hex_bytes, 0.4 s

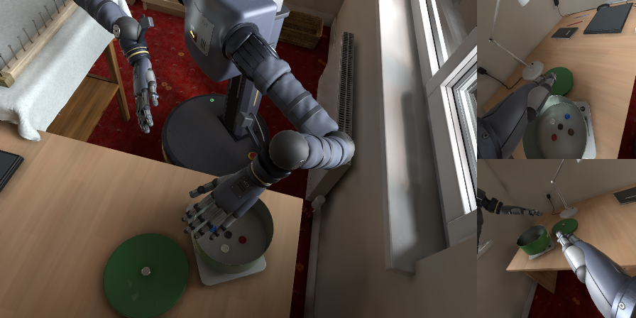R -89 678 596, 81 54 -24, -33 8 -94, 29, tips 55 104 75, 27 143 97, 4 153 102, -18 145 97, -40 121 87. L 54 671 317, -8 97 22, 76 -8 65, 30, tips 55 -104 74, 27 -143 97, 4 -153 103, -17 -144 98, -40 -123 85. Camera 842, 12 84 53, 99 -14 0

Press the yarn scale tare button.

800800800800800800B2C80080080080080080080080080080080080080080080098376A8A681C51A9F3B12800800800800800800800800800800800800800800800
